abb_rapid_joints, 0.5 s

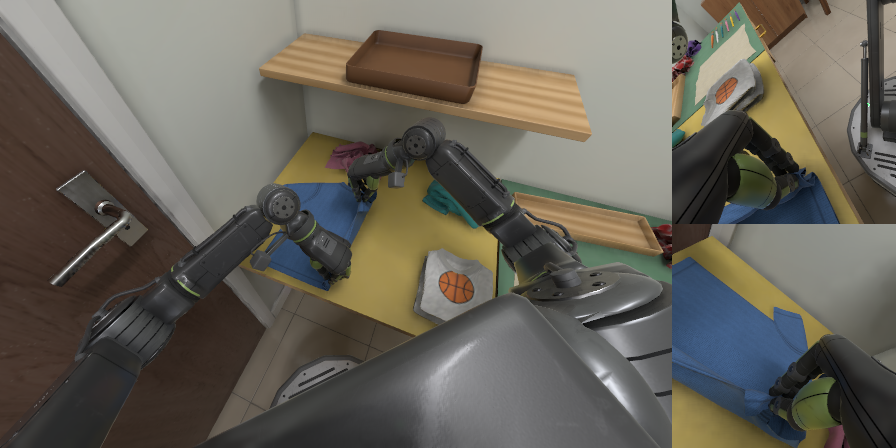R joints 23 46 -15 108 64 -78 -17, 470 -264 96, 0 0 -100, 74 68 0, 0, tips 15 39 125, 22 50 126, 5 50 126, -12 47 121, -27 48 109. L joints 50 3 -67 87 81 -87 -62, 313 -114 49, -1 0 -100, 71 70 0, 0, tips 15 -38 124, 21 -50 126, 5 -50 125, -13 -46 122, -28 -49 109. Torso joints 368. Base. Head -23 54. Camera 89 -31 587, 54 -23 -81, -39 -92 0
T_ROB_R: MoveAbsJ [23.4,46.4,-15.2,107.6,64.5,-77.5,-16.6], vmax, fine, tool0;
T_ROB_R: g_MoveTo 0.0;
T_ROB_R: Set_thumb [14.5,38.8,124.8];
T_ROB_R: Set_index [21.5,49.9,125.6];
T_ROB_R: Set_middle [5.0,49.9,125.8];
T_ROB_R: Set_ring [-12.5,46.9,121.2];
T_ROB_R: Set_little [-27.2,48.5,109.3];
T_ROB_L: MoveAbsJ [49.8,2.8,-66.8,87.3,80.7,-86.9,-61.7], vmax, fine, tool0;
T_ROB_L: g_MoveTo 0.0;
T_ROB_L: Set_thumb [14.6,-37.6,124.4];
T_ROB_L: Set_index [21.4,-50.0,125.6];
T_ROB_L: Set_middle [4.6,-50.5,125.0];
T_ROB_L: Set_ring [-12.5,-46.5,122.1];
T_ROB_L: Set_little [-27.9,-49.1,109.2];
Set_torso [368.2];
Set_base [0.0,0.0,0.0];
Set_head [-23.1,54.1];

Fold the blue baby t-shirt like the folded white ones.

T_ROB_R: MoveAbsJ [23.9,43.5,-17.9,104.4,61.5,-75.1,-17.8], vmax, fine, tool0;
T_ROB_R: Set_thumb [18.8,73.3,107.3];
T_ROB_R: Set_index [19.0,29.7,115.7];
T_ROB_R: Set_middle [5.0,39.5,120.6];
T_ROB_R: Set_ring [-12.5,46.7,121.1];
T_ROB_R: Set_little [-27.1,48.4,109.3];
T_ROB_L: MoveAbsJ [49.3,3.3,-67.0,86.5,80.5,-86.5,-63.0], vmax, fine, tool0;
T_ROB_L: Set_thumb [19.5,-71.0,107.7];
T_ROB_L: Set_index [18.6,-29.2,115.3];
T_ROB_L: Set_middle [4.9,-41.8,120.2];
T_ROB_L: Set_ring [-12.5,-46.4,122.1];
T_ROB_L: Set_little [-27.8,-49.1,109.2];
Set_base [0.0,0.1,0.0];
